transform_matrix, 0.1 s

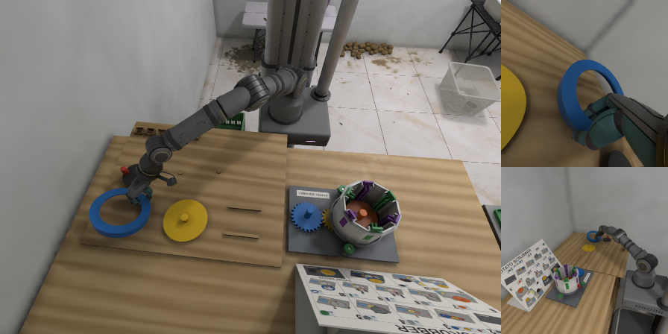R 526 -457 868, 4 -4 -100, 63 -77 5, 4, tips 12 28 104, 19 46 104, 5 43 103. Base. Camera 830 -87 1621, -53 -4 -85, -8 100 0
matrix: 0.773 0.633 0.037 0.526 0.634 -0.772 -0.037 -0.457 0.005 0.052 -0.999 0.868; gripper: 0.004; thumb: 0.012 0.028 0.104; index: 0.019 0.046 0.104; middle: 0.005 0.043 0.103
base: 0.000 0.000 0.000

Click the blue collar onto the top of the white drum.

matrix: 0.773 0.634 -0.012 0.520 0.634 -0.773 0.020 -0.452 0.003 -0.023 -1.000 0.874; gripper: 0.000; thumb: 0.015 0.044 0.098; index: 0.018 0.040 0.102; middle: 0.005 0.039 0.102
